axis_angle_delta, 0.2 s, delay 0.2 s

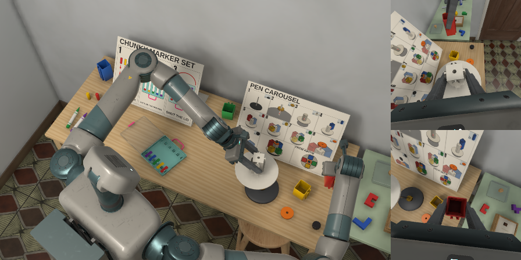R 726 -409 201, 34 21 -92, 53 -85 0, 51. L 580 -172 209, 32 -56 -77, -87 -49 0, 52. Base. Camera -187 -591 1775, 39 38 -84, 65 -76 -4

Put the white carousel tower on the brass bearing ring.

right position: 0.0 0.0 0.0; gripper: 4.1
left position: 1.6 -2.8 -0.9; rotation: -0.66 -0.67 0.33 0.2; gripper: 4.2
base: 0.0 0.0 0.0
